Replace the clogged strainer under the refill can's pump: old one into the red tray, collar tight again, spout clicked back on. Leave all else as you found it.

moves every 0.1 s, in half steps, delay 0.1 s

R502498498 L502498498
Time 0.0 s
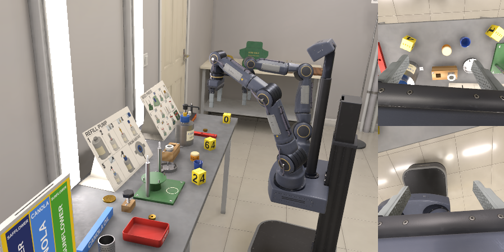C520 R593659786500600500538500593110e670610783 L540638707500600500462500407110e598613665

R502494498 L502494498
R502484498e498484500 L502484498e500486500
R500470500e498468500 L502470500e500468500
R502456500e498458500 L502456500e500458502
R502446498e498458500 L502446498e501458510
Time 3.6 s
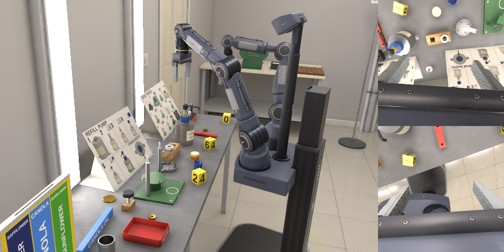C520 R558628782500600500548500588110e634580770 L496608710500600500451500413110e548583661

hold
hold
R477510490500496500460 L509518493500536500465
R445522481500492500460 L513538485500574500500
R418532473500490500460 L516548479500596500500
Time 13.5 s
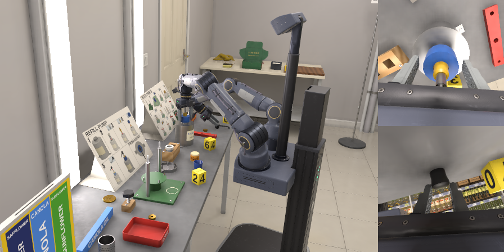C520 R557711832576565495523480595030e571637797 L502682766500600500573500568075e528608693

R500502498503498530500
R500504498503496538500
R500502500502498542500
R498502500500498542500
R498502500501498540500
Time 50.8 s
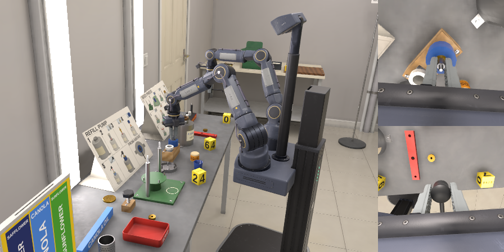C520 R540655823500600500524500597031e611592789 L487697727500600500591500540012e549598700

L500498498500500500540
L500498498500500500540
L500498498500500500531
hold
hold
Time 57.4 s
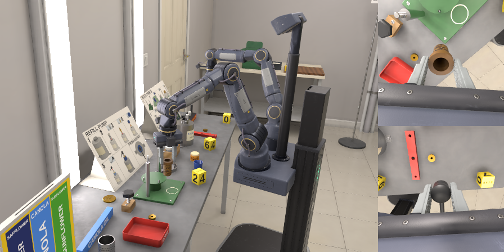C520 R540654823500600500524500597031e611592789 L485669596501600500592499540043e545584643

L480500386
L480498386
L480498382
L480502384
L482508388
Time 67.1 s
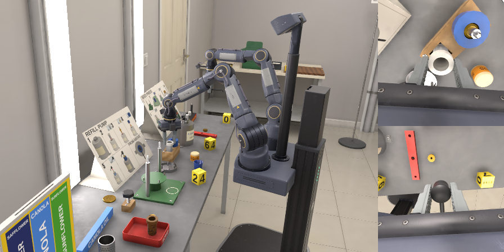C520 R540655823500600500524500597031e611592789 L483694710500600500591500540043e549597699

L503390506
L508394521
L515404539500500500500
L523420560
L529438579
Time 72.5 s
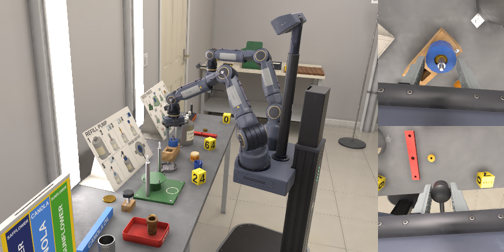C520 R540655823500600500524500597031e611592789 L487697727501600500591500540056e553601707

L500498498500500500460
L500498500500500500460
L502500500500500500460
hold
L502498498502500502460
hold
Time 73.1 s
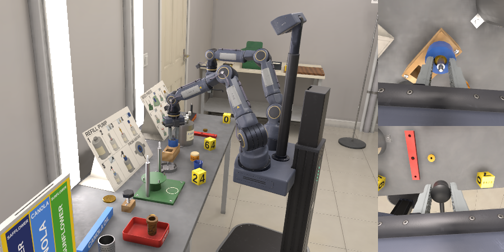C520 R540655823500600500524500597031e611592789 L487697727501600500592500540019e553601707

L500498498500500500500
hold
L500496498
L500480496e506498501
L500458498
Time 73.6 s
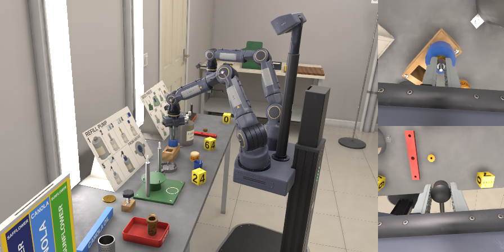C520 R540655823500600500524500597031e611592789 L487696727500600500591500540012e553601707

L502436498
L500422498
L502408500
L504396504
L507392515
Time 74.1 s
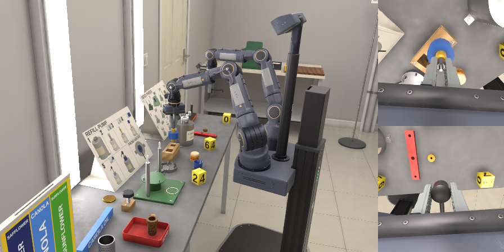C520 R540655823500600500524500597031e611592789 L487677728500600500592500540012e557596703

L512394527
L520410546
L528426567
L535450585
L538474594
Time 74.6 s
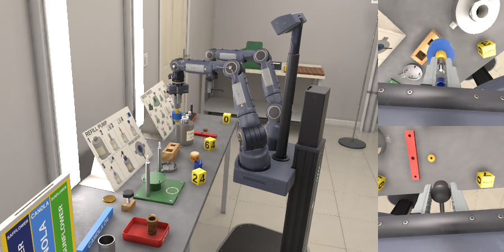C520 R540654823500600500524500597031e611592789 L492654740500600500592500540012e561593701

L539488600
L538496596
L532512575
L524524550
L512518525
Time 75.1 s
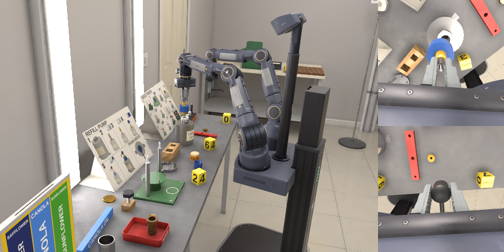C520 R540655823500600500524500597031e611592789 L501653763500600499592500540012e560602711

hold
hold
L500498496
L502500496
L500510498e503508508
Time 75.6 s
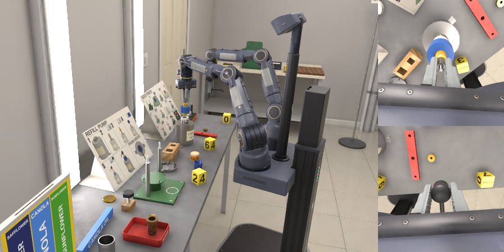C520 R540655823500600500524500597031e611592789 L502655766500600500592500540012e560604713

L498522500
L500532500
L500538496
L502542496
L500542496
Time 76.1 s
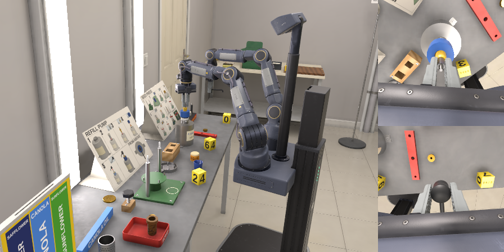C520 R540655823500600500524500597031e611592789 L502663766500600500592500540012e561605714

L500532498
L500520496
L502510496
hold
hold
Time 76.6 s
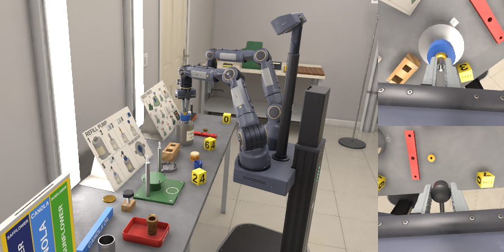C520 R540654823500600500524500597031e611592789 L502669766500600500592500540012e562606716

L502500498500500500540
L502500498500500500540
L500500498500500500540
L500500498500500500540
L500498496500500500540
L502498496500500500531
hold
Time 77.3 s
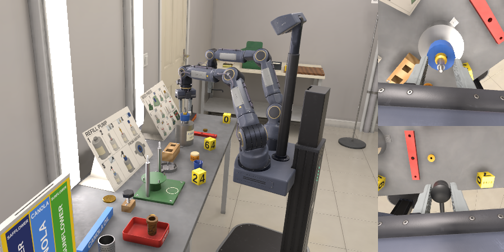C520 R540655823500600500524500597031e611592789 L502669766500600500592500540051e562606716

hold
L500508498
L500528498
L500542498
L502548496
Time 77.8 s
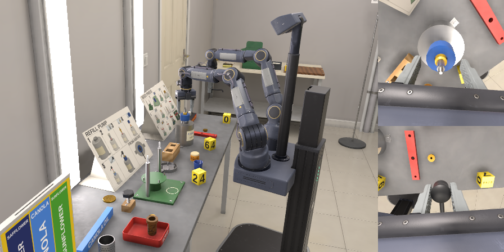C520 R540655823500600500524500597031e611592789 L502672766500600500592500540068e562607716

L502536496
hold
L500502498
hold
hold
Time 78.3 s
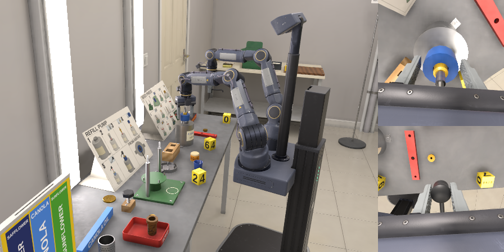C520 R540655823500600500524500597031e611592789 L502680766500600500592500540068e563608718

L502498498500500500460
L500498498500500500460
L500500498500500500460
L500500496
L502498496502500500460
L502498496502500500490
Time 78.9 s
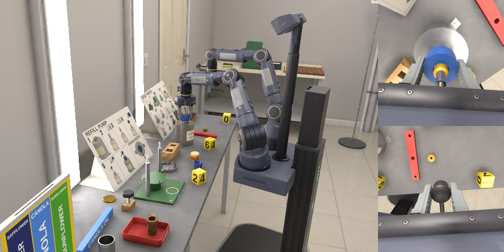C520 R540655823500600500524500597031e611592789 L502680766500600500592500540054e562608718

L502498496500524500490
L502500496500566500490
L502500496502596500500e487492491
L502500496500604498500
L502500496500608498500
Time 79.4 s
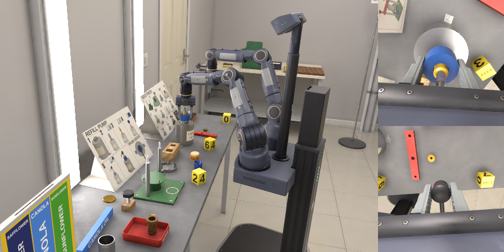C520 R540655823500600500524500597031e611592789 L502680766500600500600500492054e561607716

L500500496500610498500
L500500496500608498500
L500500496500608498500
L500500498500608498500
L500500498500606498500
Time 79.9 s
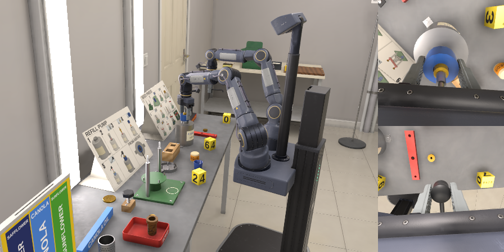C520 R540655823500600500524500597031e611592789 L502680766500600500548500412054e557604712

L500500498500606498500e481500490
L500500498500606498500
L500500498500606500500
L500500498500606500500
L500500498500610500500
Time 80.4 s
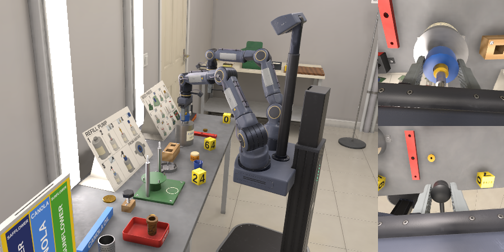C520 R540655823500600500524500597031e611592789 L502680766500600500455500411054e552602708

L500500498500608500500
L500500498500606500500
L500500500500608500500
L500500500500608500500
L500500500500608500500
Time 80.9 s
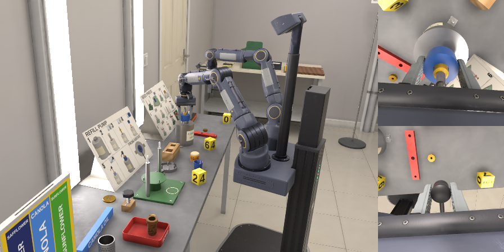C520 R540654823500600500524500597031e611592789 L502680766500600500401500488054e546602703

L502500500500606500500e485506493
L502500500500606500500
L502500500500608500500
L502500500500608500500
L502500500500608500500
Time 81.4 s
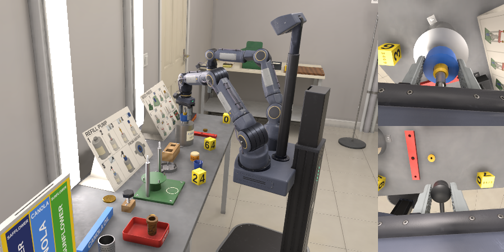C520 R540654823500600500524500597031e611593789 L502680766500600500435500576054e541603700

L502500500500606500500
L502500498500608500500
L502500498500608500500
L502500498500608500500
L502500498500608500500
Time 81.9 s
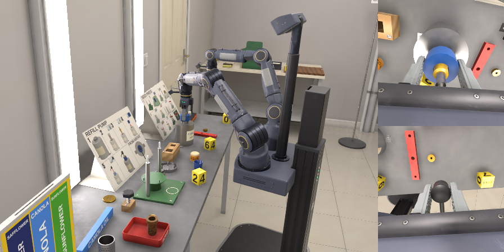C520 R540655823500600500524500597031e611593789 L502680766500600500527500596054e535605697

L502500498500584500500
L502500498500542500500
hold
hold
L502500498500500500512
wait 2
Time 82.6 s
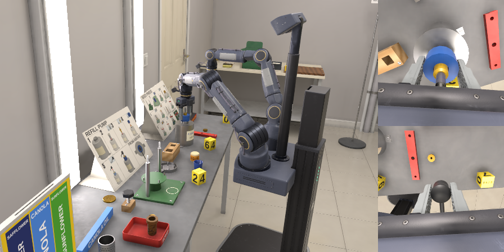C520 R540654823500600500524500597031e611592789 L502680766500600500568500573054e532606695

hold
hold
hold
L500498496500492500500
L500498496500454500500e511496509
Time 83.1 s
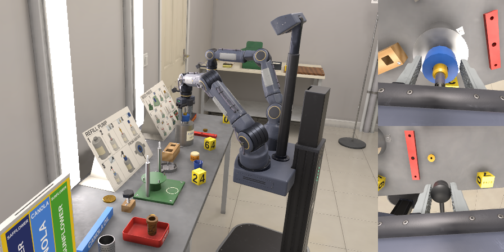C520 R540655823500600500524500597031e611593789 L502681766500600500568500573066e532606695

L500498498500414500500
L502498498500394500500
L500498498500388500500
L500498496500390500500
L502498498500392500500
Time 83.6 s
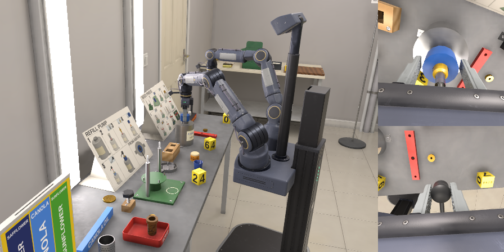C520 R540655823500600500524500597031e611592789 L502680766500600500493500600066e536604697

L502498496500390500500
L500498498500390500500
L500498496500390500500e525496518
L500498498500390500500
L502498498500390502500
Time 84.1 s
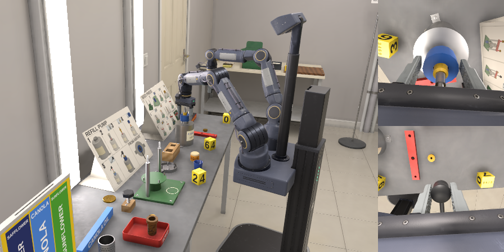C520 R540654823500600500524500597031e611592789 L502680766501600500412500547066e541603701

L500500498500390500500
L500498496500390500500
L500498496500392500500
L502498498500388500500
L502498498500390500500
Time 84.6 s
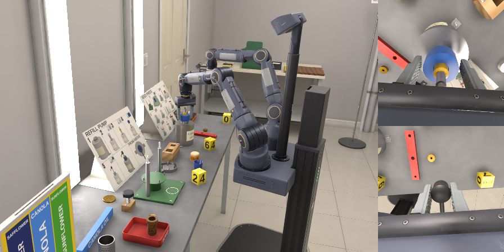C520 R540655823500600500524500597031e611592789 L502680766500600500413500451066e547602704

L500498496500392500500
L500498496500392500500
L500500496500390500500e522508522
L500498498500390500500
L502498498500390500500
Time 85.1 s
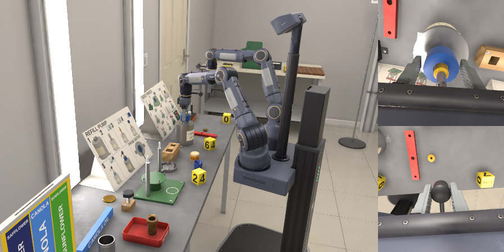C520 R540654823500600500524500597031e611592789 L502680766500600500495500400066e553603709

L500498498500396500500
L500500496500432500500
hold
hold
hold
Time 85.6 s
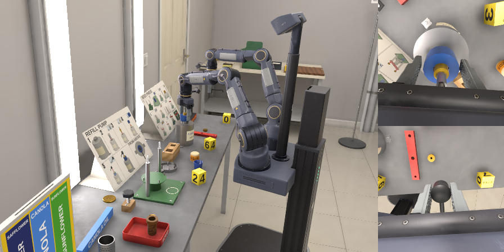C520 R540655823500600500524500597031e611592789 L502680766500600500552500415066e556604712

L500498498500500500460
L500498498500500500460
L502498498500500500460
L502498496
L502498496500500500460
L500498498500500500490
L500498498502524500490
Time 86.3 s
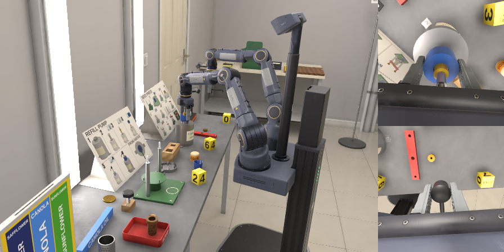C520 R540655823500600500524500597031e611592789 L502680766500600500552499415055e556604712

L500498498502566500490
L500498498500598500500
L500498498502610500500
L500498498502610500500
L500498498502612500500e481498488
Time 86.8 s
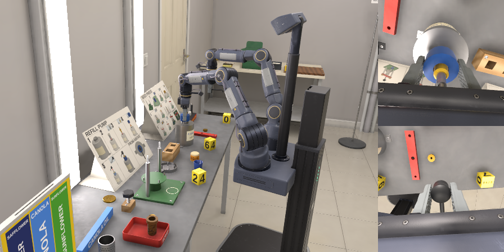C520 R540655823500600500524500597031e611592789 L502680766500600500483500401055e553603709

L500498498502610500500
L500498498502612500500
L500498500502610500500
L500498500500608498500
L500498500500608498500
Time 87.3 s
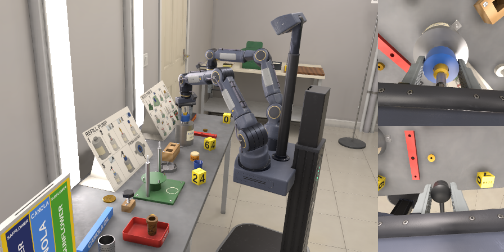C520 R540654823500600500524500597031e611592789 L502681766500600500408500462055e548602705

L502498500502612498500
L502498500502610498500
L502498500502610498500
L502498500500608498500e481506490
L502498500500610498500
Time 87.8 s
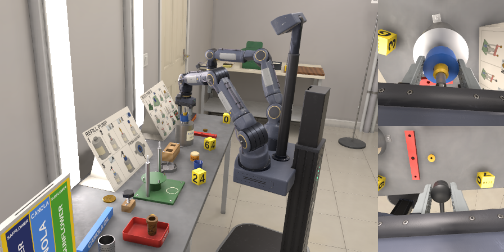C520 R540655823500600500524500597031e611592789 L502681766500600500418500557055e541602701

L502498500500612498500
L502498498500612498500
L502498498500610498500
L502498498500612498500
L502498498500608500500
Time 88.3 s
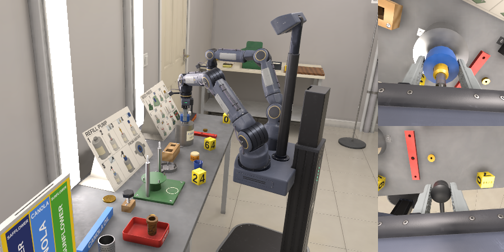C520 R540655823500600500524500597031e611592789 L502681766500600500505500600055e536604697

L502498498500610500500
L502498498498588500500
L502498498500544500500
L502496498500512500500
hold
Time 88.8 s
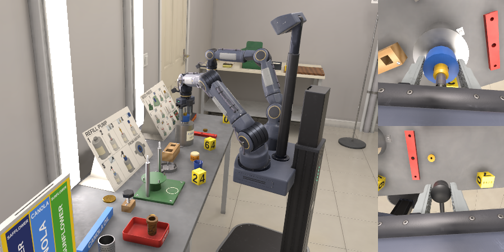C520 R540655823500600500524500597031e611592789 L502681766500600500568500574055e532606695

hold
L502496498500500500511
hold
hold
hold
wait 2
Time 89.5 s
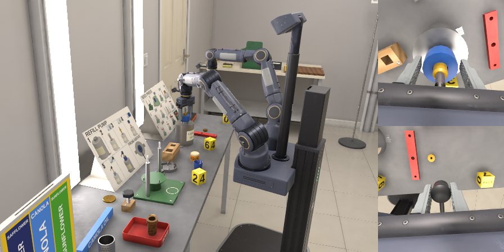C520 R540654823500600500524500597031e611592789 L502680766500600500568500573066e532606695

L500500496500476500500
L500500496500434500500e517496514
L502500498500402500500
L502498498500390500500
L500498496500390500500
